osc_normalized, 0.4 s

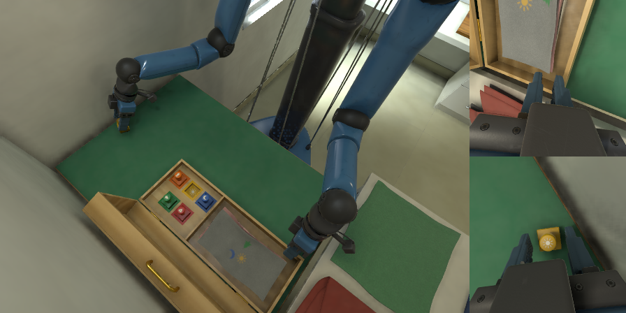R 582 -396 48, 40 -18 -90, -40 -91 0, 50. L 569 323 93, 37 0 -93, -93 1 -37, 18. Base. Camera 757 223 804, -39 -25 -89, -63 78 6

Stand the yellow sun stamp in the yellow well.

[0.001, -0.002, -0.001, 0.000, 0.000, 0.000, 0.84, 0.000, 0.000, 0.000, 0.000, 0.000, 0.000, 0.63, 0.000, 0.000, 0.000]
